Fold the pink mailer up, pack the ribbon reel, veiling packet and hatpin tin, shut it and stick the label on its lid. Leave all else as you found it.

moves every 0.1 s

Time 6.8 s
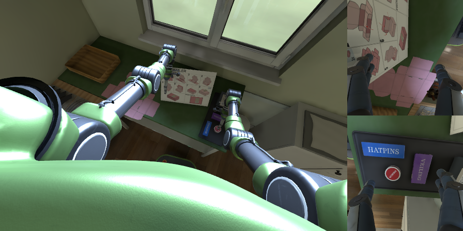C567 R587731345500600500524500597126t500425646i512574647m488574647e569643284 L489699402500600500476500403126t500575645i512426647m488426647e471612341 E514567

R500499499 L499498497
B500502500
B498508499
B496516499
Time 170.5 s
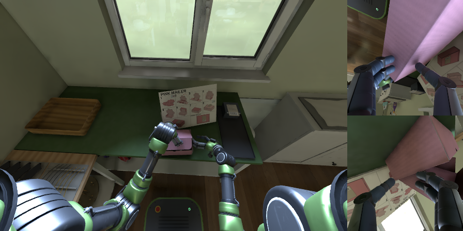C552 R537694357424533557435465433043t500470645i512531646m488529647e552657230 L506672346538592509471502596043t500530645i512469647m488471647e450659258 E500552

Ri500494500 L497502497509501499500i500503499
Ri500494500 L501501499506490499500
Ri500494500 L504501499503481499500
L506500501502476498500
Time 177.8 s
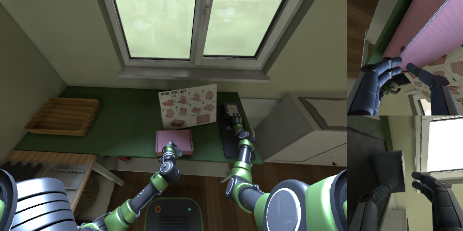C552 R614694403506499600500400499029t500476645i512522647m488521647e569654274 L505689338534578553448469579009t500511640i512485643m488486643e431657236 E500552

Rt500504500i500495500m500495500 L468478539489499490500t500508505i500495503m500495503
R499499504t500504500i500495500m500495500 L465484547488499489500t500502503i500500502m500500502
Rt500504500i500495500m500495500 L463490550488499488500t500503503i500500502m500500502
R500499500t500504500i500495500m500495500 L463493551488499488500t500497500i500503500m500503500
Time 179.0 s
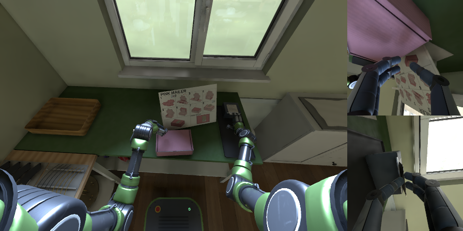C552 R614692405506500600500400500000t500489646i512506647m488506647e570654276 L483682368554578533443505582019t500518646i512483646m488483646e446659253 E500552

R500472499t500506499m500499499
R499466499t500508496i500492496m500492496
R500464499t500515491i500485493m500485493
R499466499t500521487i500480489m500480490
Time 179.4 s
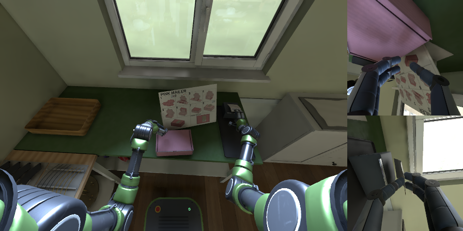C552 R614681405506500600500400500000t500491645i512505647m488504646e569655274 L483682368554578533443505582019t500518646i512483646m488483646e446659253 E500552

R499475499i500481490
Rm500483491
hold
hold
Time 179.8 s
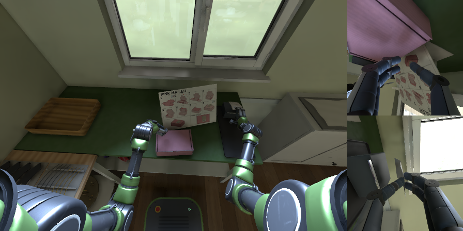C552 R614676405506500600500400500000t500492645i512504646m488503646e569655273 L483682368554578533443505582019t500518646i512483646m488483646e446659253 E500552

hold
R483496486498500500500
R466493473497500500500
R451491463495500500500
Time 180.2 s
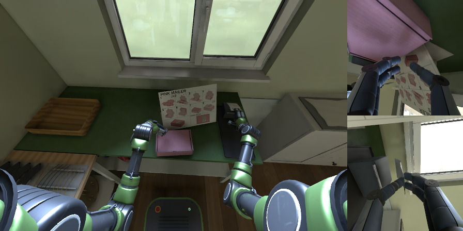C552 R608676400506502600500400502000t500492645i512504646m488503646e566656270 L483682368554578533443505582019t500518646i512483646m488483646e445659253 E500552

R446490460495500500500
R443491462495499500500
R441494465495499500500
R439496468495498500500
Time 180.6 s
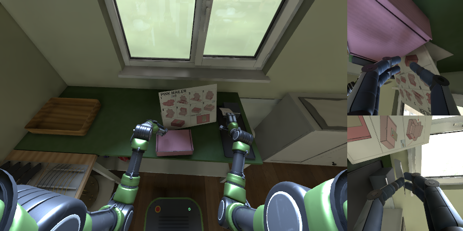C552 R590673389506508599500400508000t500492645i512504646m488503646e558659256 L483682368554578533443505582019t500518646i512483646m488483646e446659253 E500552

R438497470494498501500
R437497472494497501500
R437498473494497501500
R437498473495497500500
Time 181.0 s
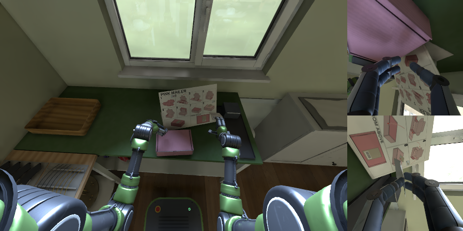C552 R570673380503515599501401515000t500492645i512504646m488503646e554659244 L483682368554578533443505582019t500518646i512483646m488483646e446659253 E500552

R437498473495497500500
R437498473494497500500
R437498473494497500500
R437498472494497500500
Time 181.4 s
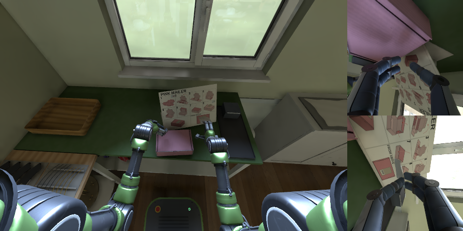C552 R552673373501521598500402521000t500492645i512504646m488503646e556658237 L483682368554578533443505582019t500518646i512483646m488483646e446659253 E500552

R438497472495497500500
R438497471495497500500
R438497471495497500500
R438497470494497500500
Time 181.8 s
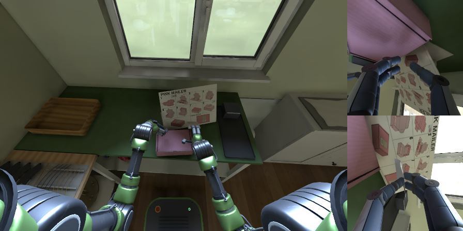C552 R529672362498527596499404527000t500492645i512504646m488503646e560658235 L483682368554578533443505582019t500518646i512483646m488483646e446659254 E500552

R439497470494498500500
R439496470495498500500
R442499470495498500500
R458511475
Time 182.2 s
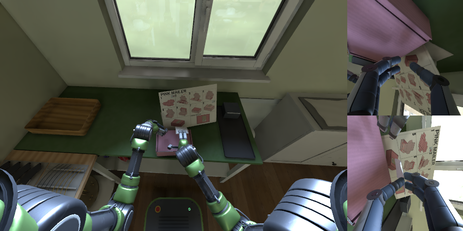C552 R512672354497532595499405532000t500492645i512504646m488503646e562658239 L483682368554578533443505582019t500518646i512483646m488483646e446659254 E500552

R477526481 L503499499
R492536483 L520494498
R499537482 L539489497
R501532480 L552491497
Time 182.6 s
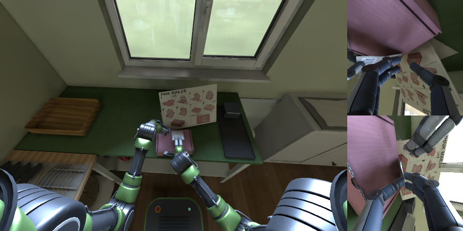C552 R507682347496534594498406534000t500492645i512504646m488503646e565658238 L490681368554578533443505582019t500518646i512483646m488483646e447659255 E500552

R502526481 L553497498
R501517486 L543510499
L530519500
L516526500
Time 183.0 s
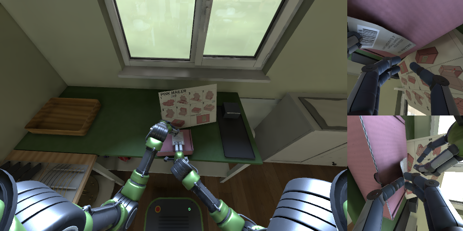C552 R507688343496534594498406534000t500492645i512504646m488503646e569657235 L503684368554578533443505582019t500518646i512483646m488483646e449659258 E500552

L507526499
L501521499
L500516499
L500512499
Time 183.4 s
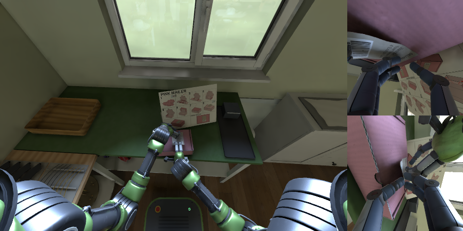C552 R507688343496534594498406534000t500492645i512504646m488503646e569657235 L504690368554578533443505582019t500518646i512483646m488483646e449659258 E500552

L500509499
hold
L499508499
Li500500502
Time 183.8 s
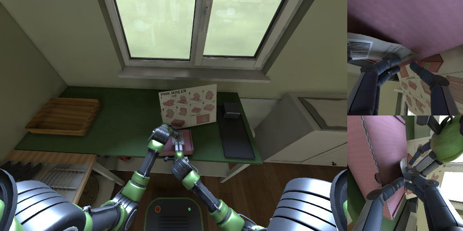C552 R507688344496534594498406534000t500492645i512504646m488503646e569657236 L504691369554577533443505582018t500518646i512483645m488483646e449659258 E500552

hold
hold
R500496499t500510495i500490495m500491496 Li500499503
R500493500t500501500i500499500m500499500
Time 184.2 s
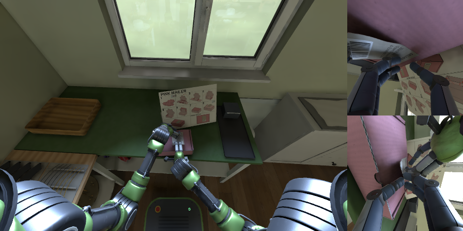C552 R507688344496534594498406534000t500492645i512504646m488503646e569657236 L504691369555577533443506582018t500518646i512483645m488483646e449659258 E500552

R500492499t500499500i500502500m500502500 Li500499503
R500493498t500498500i500503500m500503500
R500496496t500497499i500504500m500504500 L499508500
R500498494t500493499i500510500m500511500 L499508501
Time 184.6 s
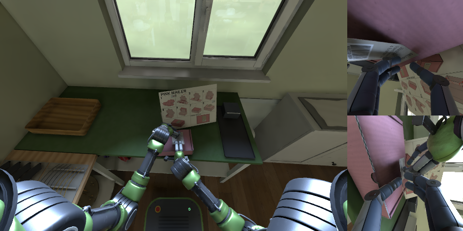C552 R507686344496534594498406534005t500485646i512507646m488507646e569657236 L504691369555577533443506582019t500518646i512483646m488483646e449659258 E500552

R500499492t500492498i500511500m500512500 L499508502
R501499489t500493498i500509500 L499508503i500499503
R501499484t500497498
R502499478t500501498i500503500
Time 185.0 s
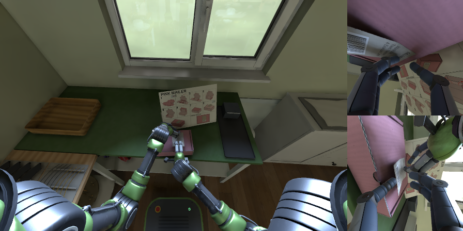C552 R507686341496533594498406533027t500473646i512517646m488517646e570657235 L504690369555577532443506582021t500518646i512479648m488483646e449659258 E500552

R504497471t500504498 L500509499
R507495468t500505498 L500510497i500505500
R506496473t500507497 Li500509499
R504496484t500505499 Li500511499
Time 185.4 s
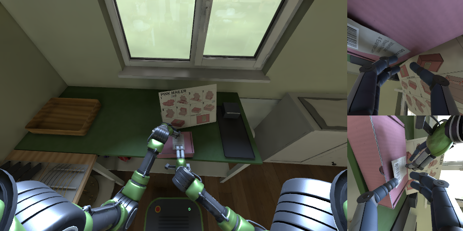C552 R509685333496534594498406534023t500478644i512518646m488518646e576655233 L504690369555577532443506582022t500518646i512477648m488483646e449659259 E500552

Rt500504501 Li500511499
Li500511498
Li500512498
hold
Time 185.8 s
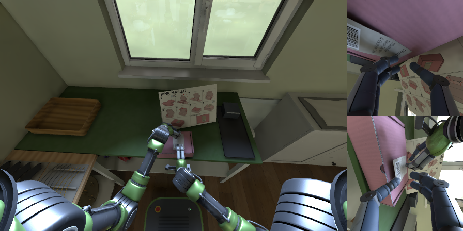C552 R509684332496534594498406534020t500481645i512518646m488518646e577655232 L505690369555577532443506582021t500518646i512478648m488483646e449659259 E500552

Li500513497
Li500514497
R499501502 Li500515496
Li500515496
Li500516496
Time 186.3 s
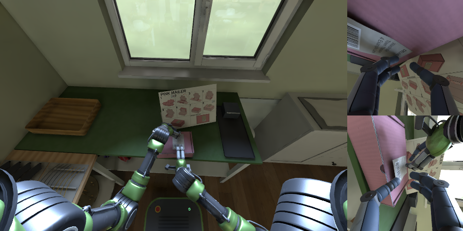C552 R509685333496534594498406534020t500481645i512518646m488518646e577655232 L505690369555577532443506582021t500518646i512479648m488483646e449659259 E500552

Li500516495
Li500517495
hold
hold
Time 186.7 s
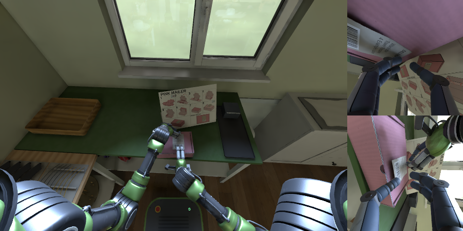C552 R509685333496534594498406534020t500481645i512518646m488518646e577655232 L504691369555577533443506582017t500518646i512485645m488483646e449659259 E500552

hold
R517490497 L498502499500500502500i500510498
R536480493 L499495496i500509499
R553474493 L501488485500501502500i500506500
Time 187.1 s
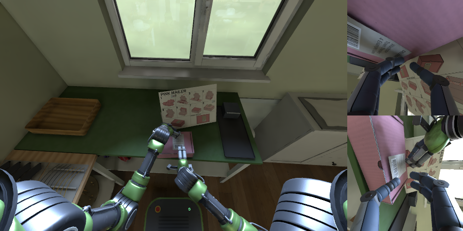C552 R513682332496534594498406534020t500481645i512518646m488518646e579654228 L504691368554578532443506582014t500518646i512492644m488483646e449659258 E500552

R560473494 L504482474501502501500i500501501
R562474496 L504486468i500493502
R563475496 L502497470i500490502
R563476498 L501510478i500491502
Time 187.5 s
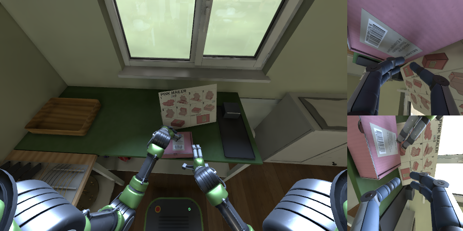C552 R532674330495534594498406534020t500481645i512518646m488518646e578648210 L505687360554578532444505583016t500518646i512489646m488483646e446659252 E500552

R560478499 L500517486i500494501
R543484499 L500516493
R524491499 L499512497
L499502497
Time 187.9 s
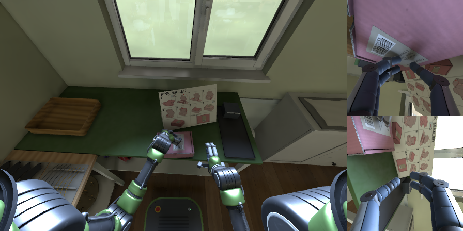C552 R548669330496534594498406534020t500481645i512518646m488518646e563645199 L506691357554577532444505583018t500518646i512483646m488483646e445659249 E500552

R503499500 L499495494
L500489486
L500485479
L500491474
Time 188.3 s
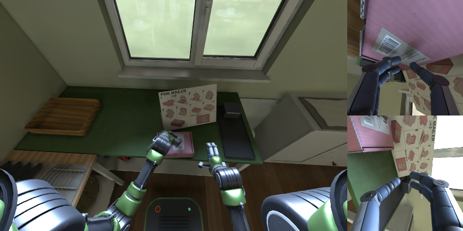C552 R549668330496534594498406534020t500481645i512518646m488518646e562644199 L506688353554578532444505583019t500518646i512483647m488483646e444659247 E500552

L500501473
L501510479
L500514487
L501513494
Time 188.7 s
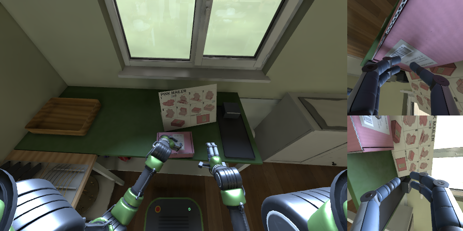C552 R549668330496534594498406534020t500481645i512518646m488518646e562644199 L506690346554578532444504583019t500518646i512483647m488483646e440659242 E500552

L500510498
hold
hold
L499505500
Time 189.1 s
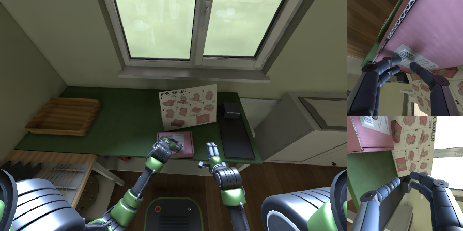C552 R549668330496534594498406534020t500481645i512518646m488518646e562644199 L506691346554578532444505583018t500518646i512484646m488483646e440659242 E500552

hold
Li500498502
hold
R500498500t500491500i500509500m500509500 L499500500t500509500i500488502m500491500
R500494500t500483500i500517500m500517500 L499492500t500511500i500484502m500490500
R500491500t500478500i500522500m500522500 L496479501t500509500i500482501m500491500
R500488500i500516500m500516500 L491463503
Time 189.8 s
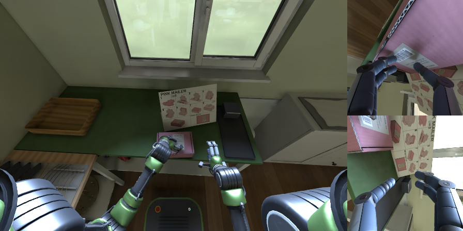C552 R549667330496534594498406534049t500466646i512532647m488532647e562645199 L506689346554578532444505583038t500528646i512471647m488474647e440659241 E500552

R500490499 L482454507i500499499
Rt500497500 L472451512i500504500
R499497499 L462455519i500505500
R499499500 L454460525
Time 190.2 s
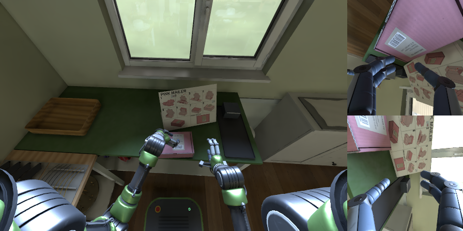C552 R549664330496534594498406534066t500458645i512541646m488540647e562645200 L498675349554578532444505583040t500529646i512471647m488472647e442659244 E500552

L450467528
L450473528
L459481522
L474488514
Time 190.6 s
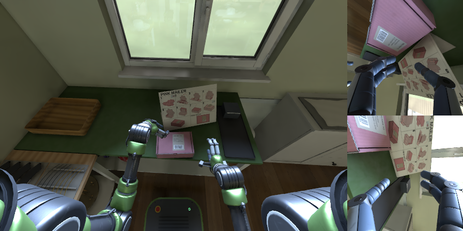C552 R549664330496534594498406534066t500458645i512541646m488541647e562645200 L485666357554578532444505583040t500529646i512472647m488472647e445659250 E500552

hold
L496498501
hold
hold
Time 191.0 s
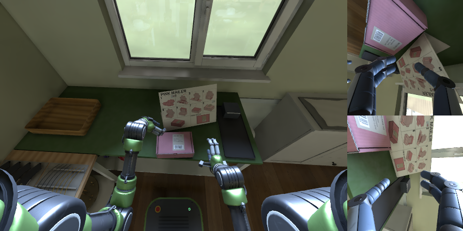C552 R549664330496534594498406534066t500458645i512541646m488541647e562645200 L480664360554578532444505583040t500529646i512472647m488472647e445659252 E500552

hold
hold
R500499498
hold
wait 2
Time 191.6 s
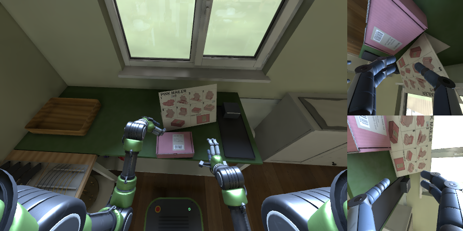C552 R549664330496534594498406534066t500458645i512541646m488541647e562645199 L480664359554578532444505583040t500529646i512472647m488472647e445659252 E500552

R500499499
hold
hold
hold
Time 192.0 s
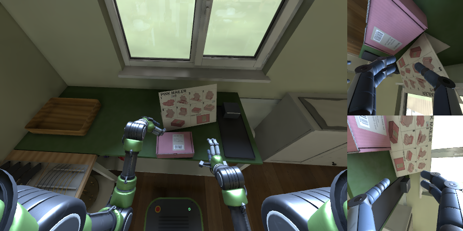C552 R549664330496534594498406534066t500458645i512541646m488541647e562645199 L480664359554578532444505583040t500529646i512472647m488472647e445659252 E500552

hold
hold
hold
hold
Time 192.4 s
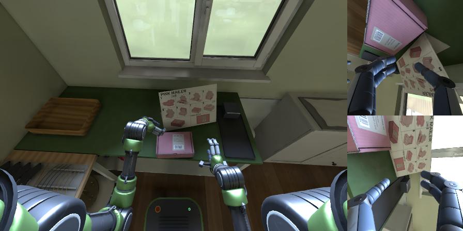C552 R549664330496534594498406534066t500458645i512541646m488541647e562645199 L480664359554578532444505583040t500529646i512472647m488472647e445659252 E500552

done
